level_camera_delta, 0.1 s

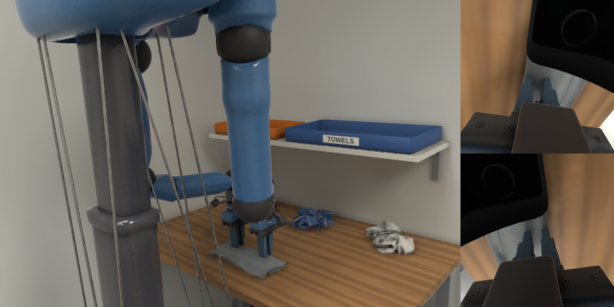R 82 588 1227, 0 100 0, 70 0 71, 16. L -6 589 1313, 0 100 0, -70 0 -72, 16. Camera 623, -1 20 98, 100 5 0

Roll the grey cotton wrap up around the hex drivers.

R503500503500500500500 L502500503500500500499
